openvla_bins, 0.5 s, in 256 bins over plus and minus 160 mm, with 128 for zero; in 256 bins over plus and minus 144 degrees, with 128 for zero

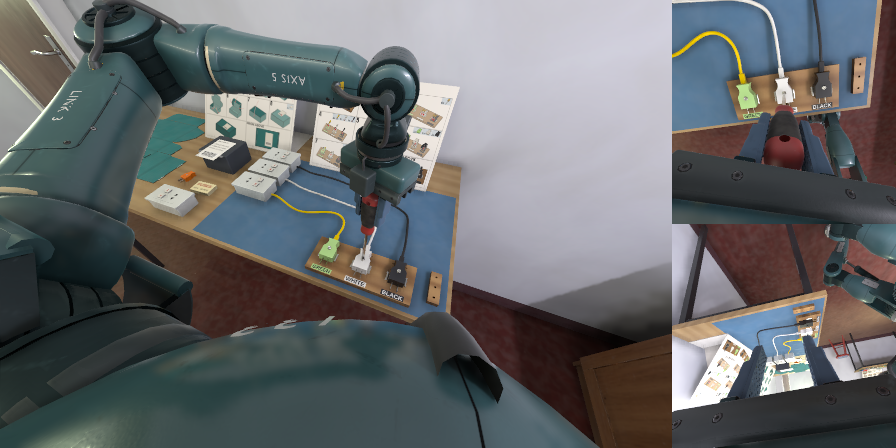R 497 24 293, -61 29 74, -39 70 -60, 44. L 62 -19 408, 1 65 76, 72 53 -46, 33. Base. Head 23 49. Camera 482, 0 -66 -75

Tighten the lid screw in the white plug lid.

128 128 128 128 128 128 103 128 128 128 128 129 130 1 128 128 128 128 128
